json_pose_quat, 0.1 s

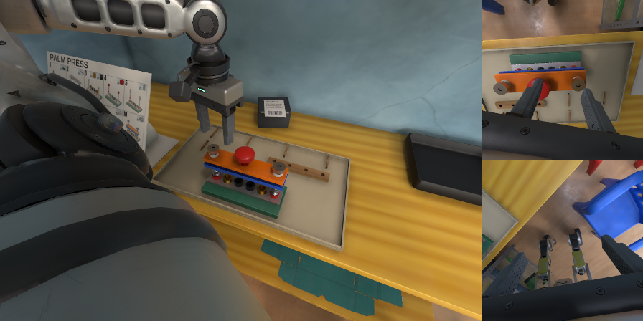R 393 -91 332, 0 0 -100, 0 -100 0, 110. L 273 397 227, 1 0 -100, -25 97 0, 57. Base. Head 53 45. Camera 89 65 513, 43 57 -70, 80 -60 0
{"right": {"position": [0.393, -0.091, 0.332], "rotation": [0.000, -1.000, 0.000, 0.000], "gripper": 0.110}, "left": {"position": [0.273, 0.397, 0.227], "rotation": [0.006, -0.124, 0.992, 0.000], "gripper": 0.057}, "base": [0.000, 0.000, 0.000], "head": [0.927, 0.778]}

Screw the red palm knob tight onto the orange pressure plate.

{"left": {"position": [0.232, 0.421, 0.245], "rotation": [0.004, -0.125, 0.992, -0.001]}}
